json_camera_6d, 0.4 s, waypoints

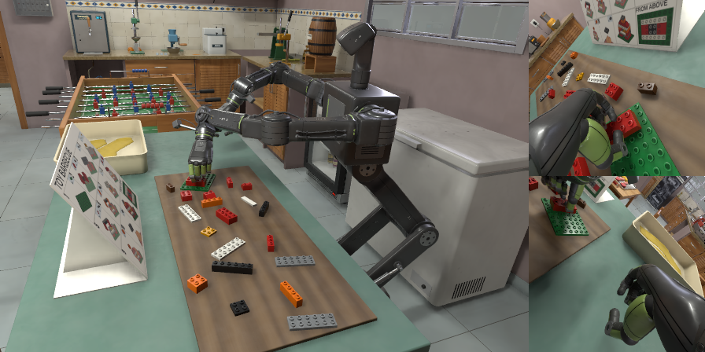R -175 -160 1517, -4 91 42, -86 18 -48, 13, tips 17 27 107, 17 67 108, 6 43 74, -10 40 67, -22 39 60. L -230 16 1262, -4 91 42, 8 -41 91, 8, tips 17 -31 106, 18 -63 107, 6 -45 63, -10 -43 56, -22 -42 51. Base. Camera 581, 4 -91 -42
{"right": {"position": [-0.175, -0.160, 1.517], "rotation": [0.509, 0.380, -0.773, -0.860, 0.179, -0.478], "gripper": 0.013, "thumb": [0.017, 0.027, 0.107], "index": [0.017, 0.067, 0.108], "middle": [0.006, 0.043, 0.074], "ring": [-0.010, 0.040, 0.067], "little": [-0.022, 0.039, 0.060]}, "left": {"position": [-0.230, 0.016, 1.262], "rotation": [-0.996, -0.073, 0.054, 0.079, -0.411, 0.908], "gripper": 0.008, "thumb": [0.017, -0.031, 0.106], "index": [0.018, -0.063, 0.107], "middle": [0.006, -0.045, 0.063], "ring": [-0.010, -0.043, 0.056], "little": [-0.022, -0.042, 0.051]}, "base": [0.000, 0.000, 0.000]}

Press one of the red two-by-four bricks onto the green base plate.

{"right": {"position": [-0.175, -0.160, 1.516], "rotation": [0.509, 0.380, -0.772, -0.860, 0.181, -0.477], "gripper": 0.013, "thumb": [0.017, 0.027, 0.107], "index": [0.017, 0.067, 0.108], "middle": [0.006, 0.044, 0.074], "ring": [-0.010, 0.040, 0.067], "little": [-0.021, 0.039, 0.059]}, "left": {"position": [-0.229, 0.034, 1.270], "rotation": [-0.996, -0.069, 0.056, 0.080, -0.419, 0.905], "gripper": 0.000, "thumb": [0.018, -0.041, 0.102], "index": [0.020, -0.052, 0.103], "middle": [0.006, -0.045, 0.063], "ring": [-0.010, -0.043, 0.056], "little": [-0.022, -0.042, 0.051]}, "base": [0.000, 0.000, 0.000]}
